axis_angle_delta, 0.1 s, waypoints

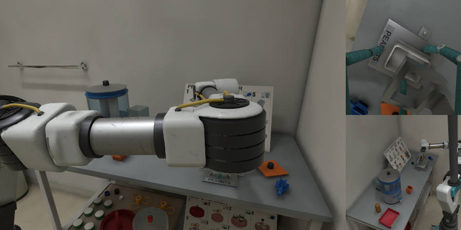R 568 -444 31, 1 0 -100, 97 24 1, 94, tips 0 -53 199, 47 27 200, -46 26 200. Base. Camera -64 -648 480, 79 51 -35, 54 -84 -3

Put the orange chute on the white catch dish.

position: -0.8 -0.2 0.5; rotation: -0.05 1.00 -0.07 0.8; gripper: 8.4; thumb: 0.0 0.6 0.0; index: -0.6 -0.4 0.0; middle: 0.5 -0.3 0.0
base: 0.0 0.0 0.0
